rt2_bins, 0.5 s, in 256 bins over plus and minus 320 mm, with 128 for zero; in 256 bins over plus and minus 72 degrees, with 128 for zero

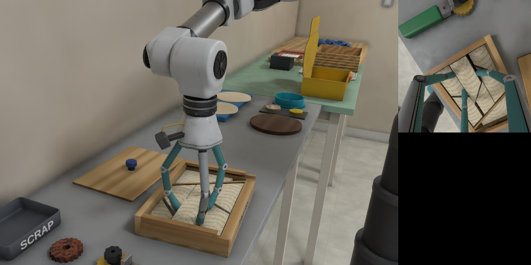R 365 232 41, -1 -2 -100, 60 -80 1, 54, tips 0 -31 199, 34 19 200, -26 15 200. Base. Camera 97 818 463, 39 -84 -37, -90 -43 4

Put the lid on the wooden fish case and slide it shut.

0 128 128 128 128 128 128 148 128 122 128 135 133 129 122 130 129 128 128 128
